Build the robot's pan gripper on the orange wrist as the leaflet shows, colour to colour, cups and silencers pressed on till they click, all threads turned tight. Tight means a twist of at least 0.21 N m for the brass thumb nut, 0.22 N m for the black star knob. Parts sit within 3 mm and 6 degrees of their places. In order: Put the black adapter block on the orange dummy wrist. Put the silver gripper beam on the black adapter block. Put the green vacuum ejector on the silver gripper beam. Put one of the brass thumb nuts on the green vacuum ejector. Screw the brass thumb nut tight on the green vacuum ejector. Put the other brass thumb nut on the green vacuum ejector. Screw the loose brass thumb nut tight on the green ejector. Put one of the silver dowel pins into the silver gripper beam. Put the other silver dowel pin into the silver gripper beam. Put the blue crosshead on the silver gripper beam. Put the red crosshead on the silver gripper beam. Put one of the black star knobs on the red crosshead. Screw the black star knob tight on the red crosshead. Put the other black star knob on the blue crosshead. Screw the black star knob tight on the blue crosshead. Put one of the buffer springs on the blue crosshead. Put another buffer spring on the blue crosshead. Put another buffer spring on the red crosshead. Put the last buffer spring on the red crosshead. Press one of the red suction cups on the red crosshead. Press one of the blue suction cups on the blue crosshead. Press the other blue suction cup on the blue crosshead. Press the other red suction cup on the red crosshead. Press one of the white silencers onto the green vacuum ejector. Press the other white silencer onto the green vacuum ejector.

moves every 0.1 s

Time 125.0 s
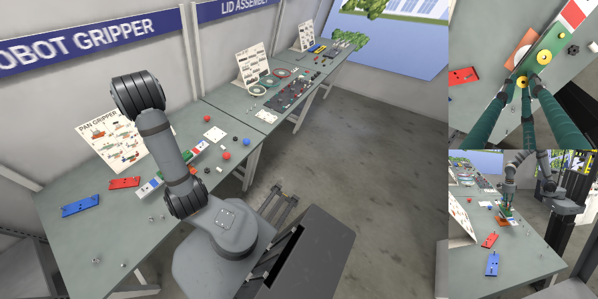C550 R433666360500600500579500561029e455550325

hold
R500500500500500500500
R500500500500487500500
R500500500500463500500
R500500500500447500500
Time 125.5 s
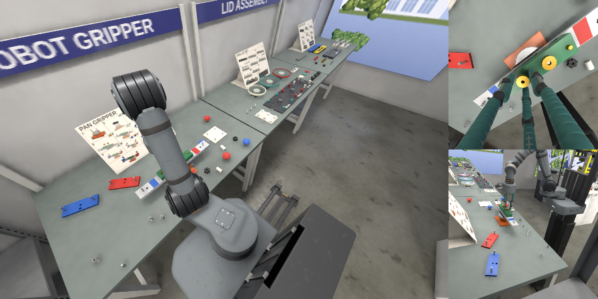C550 R433666360500600500552500586038e456550326

R500500500500441500500
R500500500500441500500
R500500500499441500500
R500500500499441500500
R500500500499441500500
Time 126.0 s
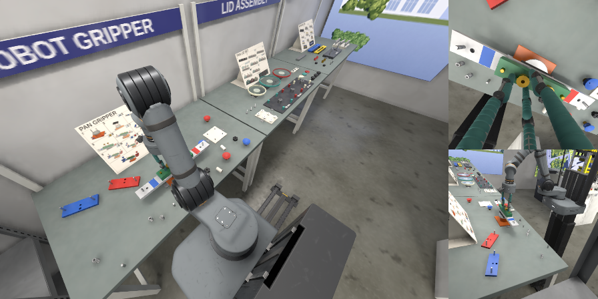C550 R433666359500600500445500584038e458549328

R500500500500442500500e508499507
R500500500500442500500
R500500500499442500500
R499500500499442500500
R499500500499441501500
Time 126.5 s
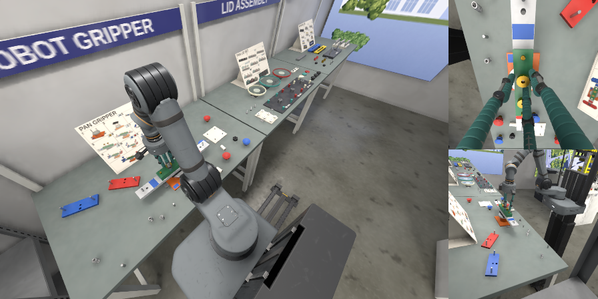C550 R433666359501600500401501488038e461549331

R500500500499441500500
R501500500499441500500
R500500500499442500500
R500500500500442500500
R500500500500442500500
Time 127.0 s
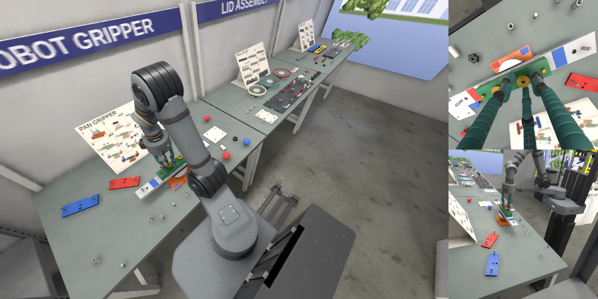C550 R433666359500600500468501405038e464549333

R500500500499441500500
R500500500499441500500
R500500500500441500500
R500500500500442500500
R500500500500455500478
